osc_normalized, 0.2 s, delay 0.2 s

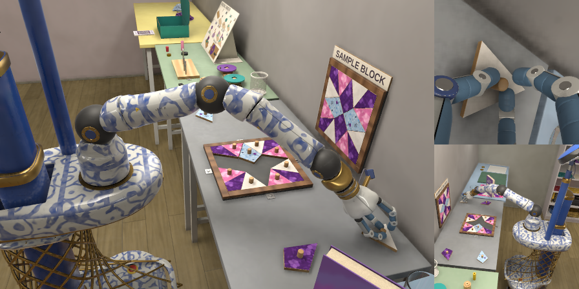R 757 -383 33, 64 -35 -69, -11 -93 36, 16, tips 0 -17 147, 14 8 146, -14 8 147. Base. Camera 166 -861 685, 23 81 -55, 97 -26 2

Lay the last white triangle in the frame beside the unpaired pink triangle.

[-0.005, 0.003, 0.077, 0.000, 0.000, 0.000, 1.00, 0.000, 0.006, -0.001, -0.007, -0.004, -0.003, 0.000, 0.000, 0.000, 0.000, 0.000, 0.000]
